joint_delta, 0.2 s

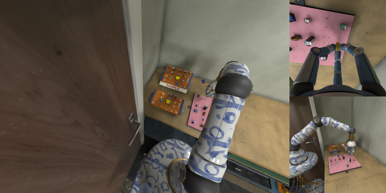R joints -6 49 -20 69 17 65 6, 634 -57 64, 0 1 -100, 93 -37 0, 8, tips 0 -13 147, 11 7 147, -8 5 146. Torso joints 537. Base. Camera 6 182 678, 53 26 -81, 43 -90 0

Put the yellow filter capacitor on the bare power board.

R456437521565465495358492t500506496i492493495m507496496 B500500500
